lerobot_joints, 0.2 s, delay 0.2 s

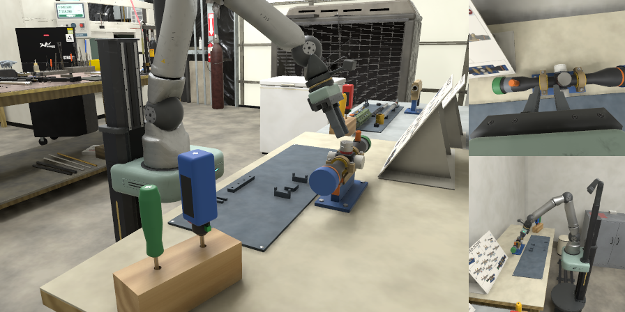R joints 8 12 22 117 -24 28 33, 551 87 151, 46 -1 -89, -1 -100 0, 27. Torso joints 470. Base. Camera 785 -859 378, -48 82 -30, 87 50 -2
{"j1.pos": 7.9, "j2.pos": 11.9, "j3.pos": 22.5, "j4.pos": 116.7, "j5.pos": -24.2, "j6.pos": 27.6, "j7.pos": 33.0, "grip.pos": 24, "t1.pos": 470.5, "forward.pos": 0.0, "left.pos": 0.0, "turn_left.pos": 0.0}

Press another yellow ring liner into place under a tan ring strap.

{"j1.pos": 18.9, "j2.pos": 13.8, "j3.pos": 24.0, "j4.pos": 111.3, "j5.pos": -12.4, "j6.pos": 35.6, "j7.pos": 13.0, "grip.pos": 24, "t1.pos": 470.4, "forward.pos": 0.0, "left.pos": 0.0, "turn_left.pos": 0.0}
